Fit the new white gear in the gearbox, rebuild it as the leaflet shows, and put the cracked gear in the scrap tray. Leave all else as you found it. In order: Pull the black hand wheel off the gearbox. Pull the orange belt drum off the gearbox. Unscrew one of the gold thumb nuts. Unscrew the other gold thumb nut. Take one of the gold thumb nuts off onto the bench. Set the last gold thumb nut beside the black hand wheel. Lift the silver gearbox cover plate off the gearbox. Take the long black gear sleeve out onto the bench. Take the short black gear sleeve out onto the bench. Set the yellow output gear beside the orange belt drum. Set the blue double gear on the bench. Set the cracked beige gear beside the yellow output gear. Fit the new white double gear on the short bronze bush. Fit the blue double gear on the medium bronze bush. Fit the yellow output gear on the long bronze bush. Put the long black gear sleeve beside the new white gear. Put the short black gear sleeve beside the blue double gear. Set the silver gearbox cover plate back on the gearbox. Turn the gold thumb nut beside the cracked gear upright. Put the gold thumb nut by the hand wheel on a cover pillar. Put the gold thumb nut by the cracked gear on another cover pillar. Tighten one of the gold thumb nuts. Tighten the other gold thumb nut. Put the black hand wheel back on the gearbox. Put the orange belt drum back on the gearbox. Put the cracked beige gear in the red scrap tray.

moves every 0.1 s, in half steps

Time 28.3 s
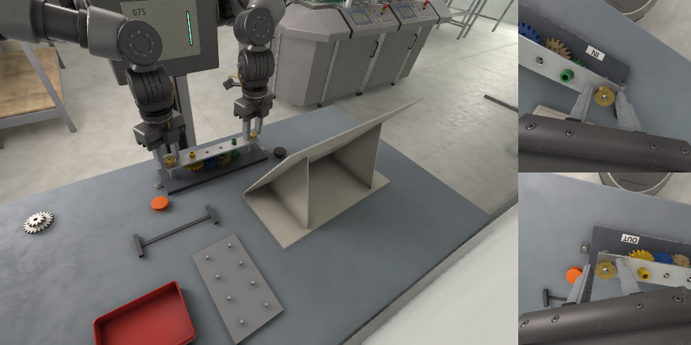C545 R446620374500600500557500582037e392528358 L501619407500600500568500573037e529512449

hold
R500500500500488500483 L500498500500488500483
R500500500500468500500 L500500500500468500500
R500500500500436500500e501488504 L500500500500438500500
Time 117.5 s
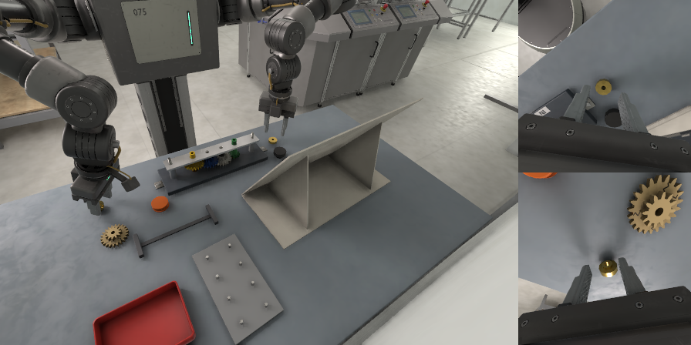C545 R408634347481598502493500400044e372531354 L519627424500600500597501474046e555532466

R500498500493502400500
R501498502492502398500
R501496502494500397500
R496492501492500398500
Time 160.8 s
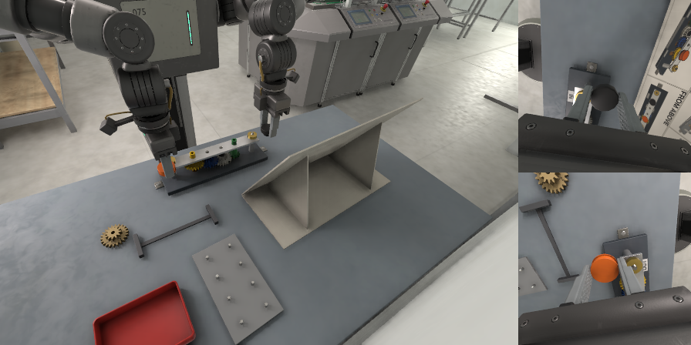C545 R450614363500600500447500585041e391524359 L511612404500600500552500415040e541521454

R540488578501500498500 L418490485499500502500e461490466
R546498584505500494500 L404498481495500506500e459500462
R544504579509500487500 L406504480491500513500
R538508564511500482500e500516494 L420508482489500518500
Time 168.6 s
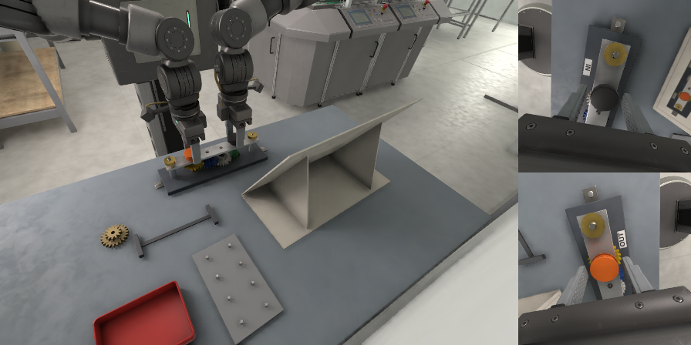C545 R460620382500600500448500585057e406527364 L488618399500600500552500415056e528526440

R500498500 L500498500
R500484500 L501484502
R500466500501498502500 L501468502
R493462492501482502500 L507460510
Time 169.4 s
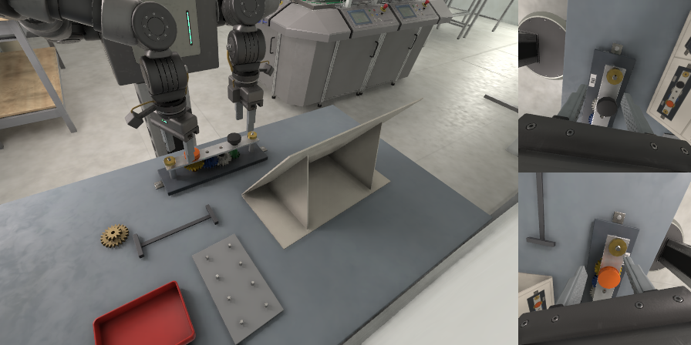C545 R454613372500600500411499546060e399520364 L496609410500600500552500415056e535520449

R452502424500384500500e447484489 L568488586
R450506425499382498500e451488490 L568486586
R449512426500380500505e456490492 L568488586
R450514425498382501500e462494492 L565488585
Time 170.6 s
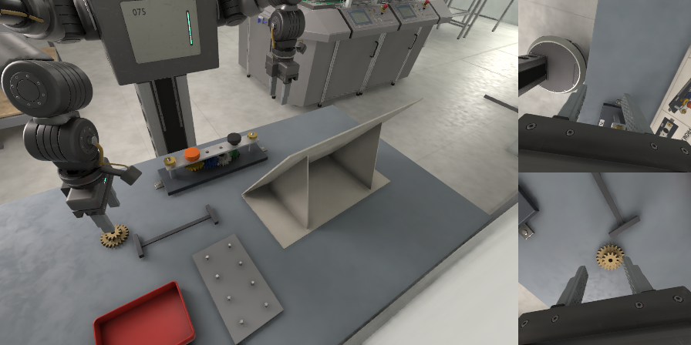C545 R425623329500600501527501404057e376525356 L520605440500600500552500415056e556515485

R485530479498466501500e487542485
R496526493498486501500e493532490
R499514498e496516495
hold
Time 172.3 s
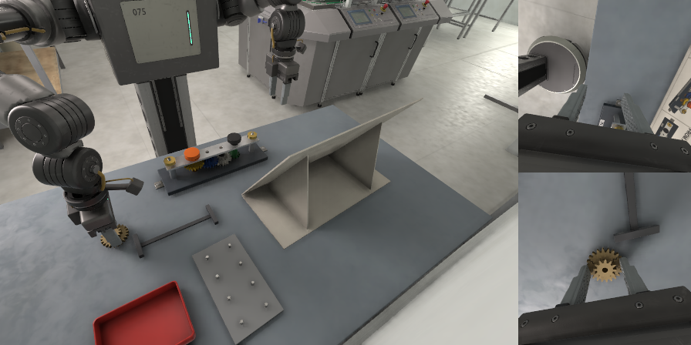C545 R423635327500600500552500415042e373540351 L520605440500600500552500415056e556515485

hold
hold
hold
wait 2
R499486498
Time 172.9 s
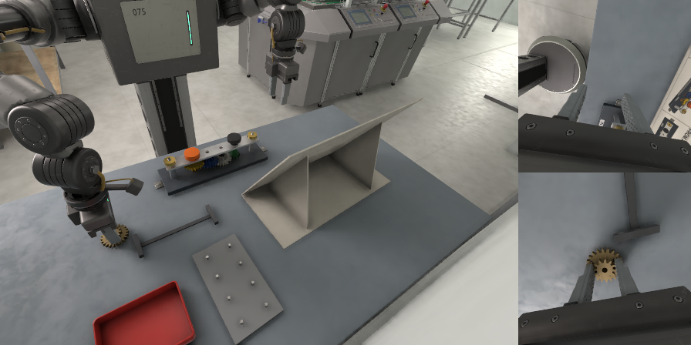C545 R423635327500600500552500415033e373540351 L520605439500600500552500415056e556515485

R498472492500502500500
R493460475500504500500
R483458457500508500500
R477454436500512500500
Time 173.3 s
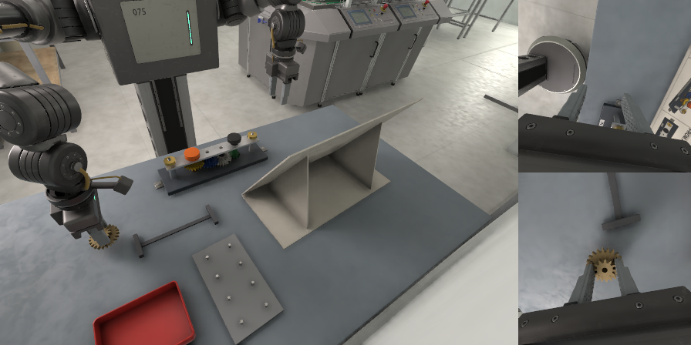C545 R421627321500600500549500413033e372537352 L520605440500600500552500415056e556515485

R471454423500516500500 L500500500
R472456421500516500500
R474460426498514501500
R479466444498512501500
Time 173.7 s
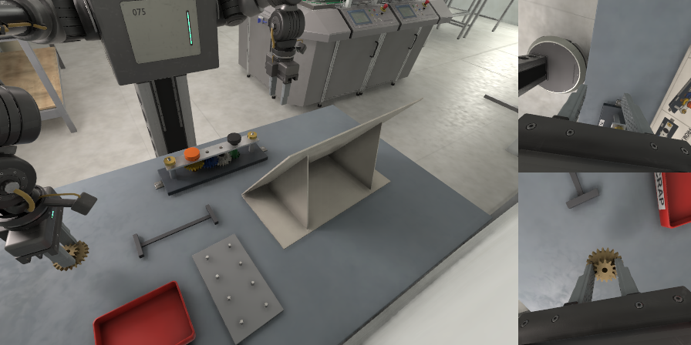C545 R416619306501600500539500408033e377534353 L520605440500600500552500415056e556515485

R487476462498508501500
R492488481
hold
hold
R500500500
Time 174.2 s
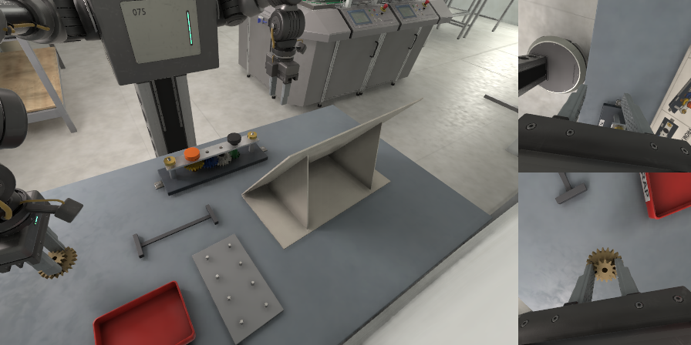C545 R414616302500600500537500407033e380534354 L520605440500600500552500415056e556515485

hold
B504500504
B517500516
B533501533
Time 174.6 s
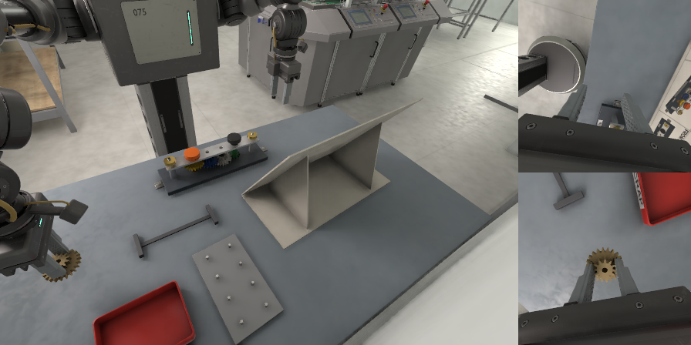C545 R420616299501600499539499408033e383534351 L523604439501600500554499416056e558515484

R511506495 L507504496 B544502548
R515508494 B548503552
B544502545
B532501532
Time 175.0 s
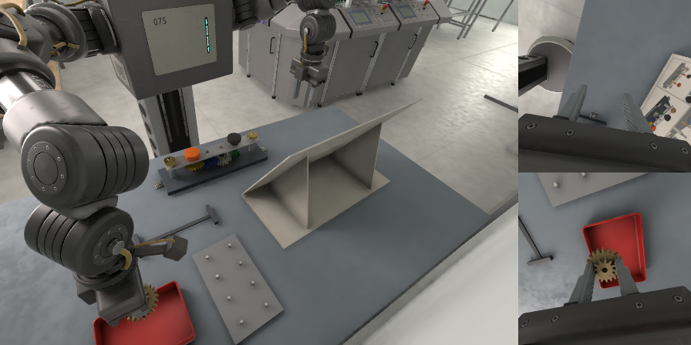C545 R460617286499600500551500414033e414535333 L542606438499600500565501424056e568515489

L491494505 B514501516
R485494505 L489494503
hold
L495496504
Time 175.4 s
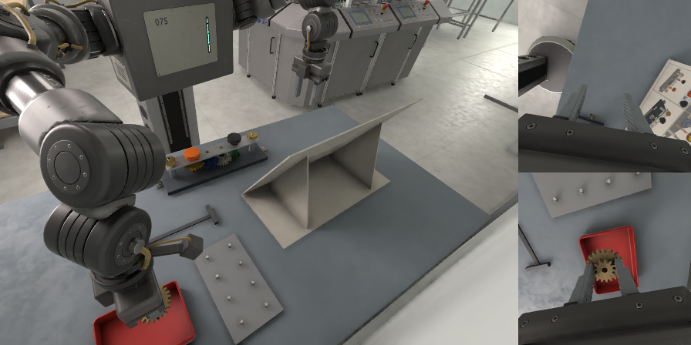C545 R462616286501600499552499415033e420534330 L542605440500600500567500425056e570515491

hold
hold
hold
hold
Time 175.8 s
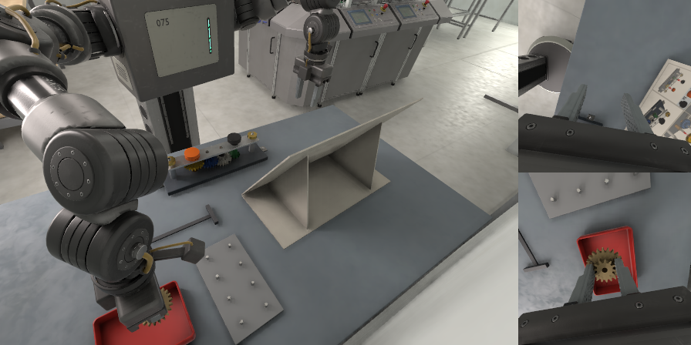C545 R463617285500600500552500415033e420534330 L543605439500600500566500425056e570515490

hold
hold
hold
R500512500 B500500500
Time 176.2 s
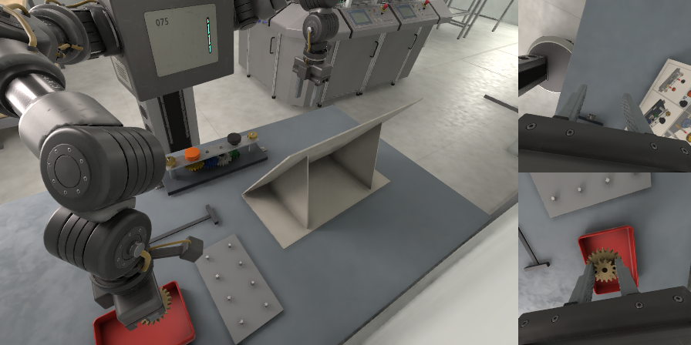C545 R462617285500600500552500415033e420534330 L543605439500600500566500425056e570515490

R497524503
R497546503
R498562501
R500566500
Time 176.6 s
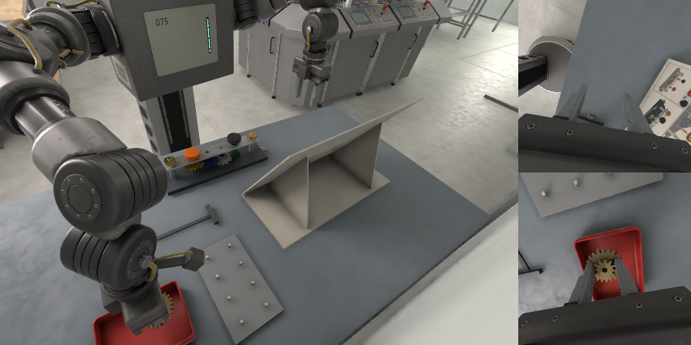C545 R462627286500600500552500415033e419539329 L543605439500600500566500425056e570515490

R500558500
R500540500
R500524500
hold
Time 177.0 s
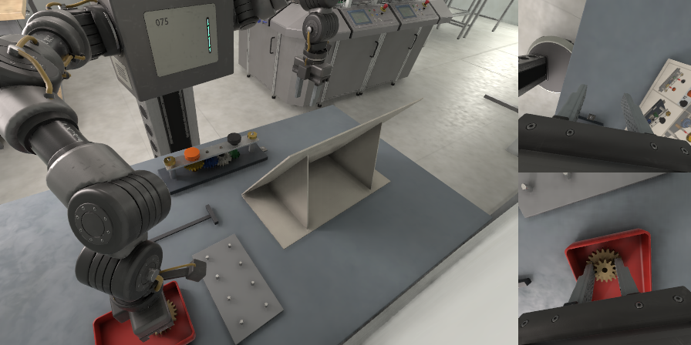C545 R462634285500600500552500415033e419545328 L543605439500600500566500425056e570515490

R501502502
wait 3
R500502500500500500517
hold
hold
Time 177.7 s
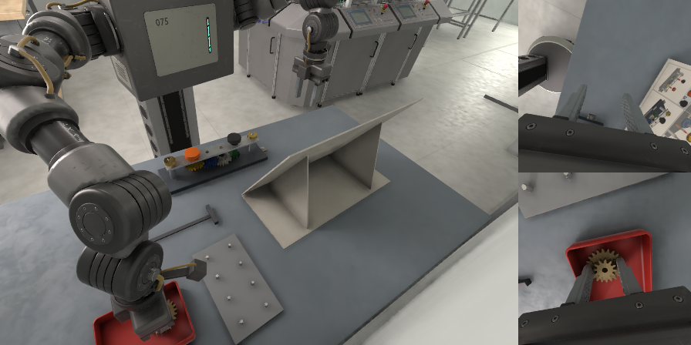C545 R462635286500600500552500415039e420545328 L543605439500600500566500425056e570515490

hold
R500490500
R500472500
R499446502
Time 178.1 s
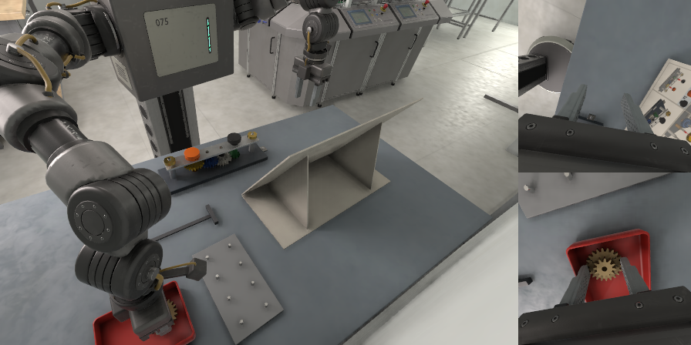C545 R462632286500600500552500415050e419544328 L543605439500600500566500425056e570515490

R497420505
R496404516
R494400529
R494416535
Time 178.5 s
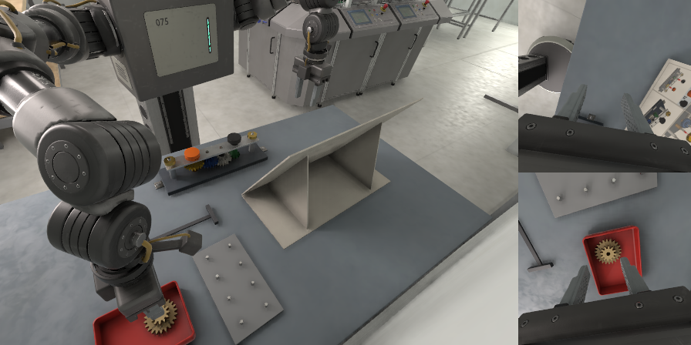C545 R461615289501600500552499415050e415532330 L543605439500600500566500425056e570515490

R494438529
R496466520
R498486509
hold
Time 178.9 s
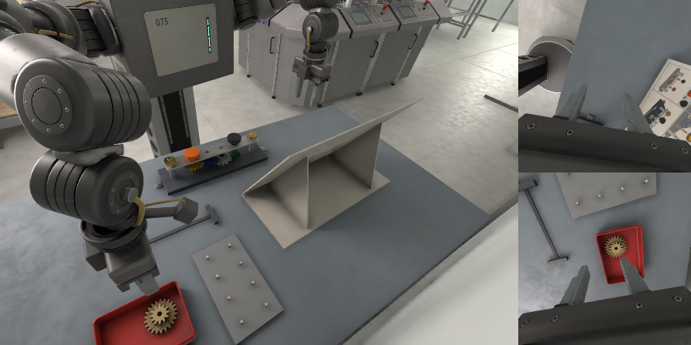C545 R460606293500600500552499415050e412526331 L543605439500600500566500425056e570515490

hold
hold
hold
hold
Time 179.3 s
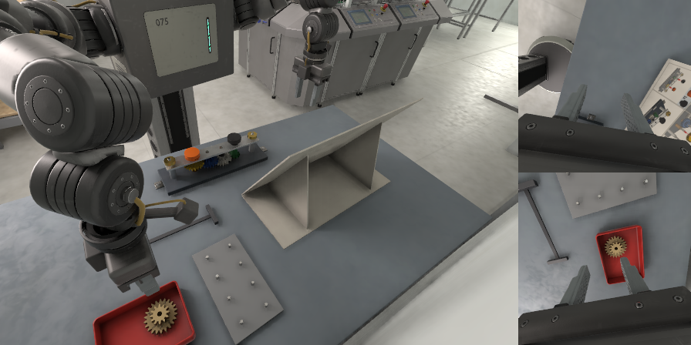C545 R460606293500600500552500415050e412526331 L543605439500600500566500425056e570515490

hold
hold
hold
hold
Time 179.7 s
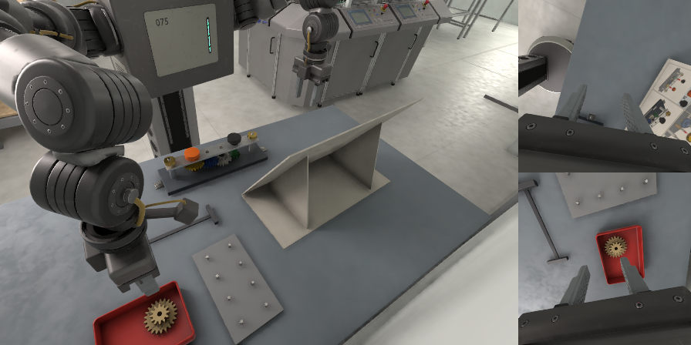C545 R460606293500600500552500415050e412526331 L543605439500600500566500425056e570515490

done
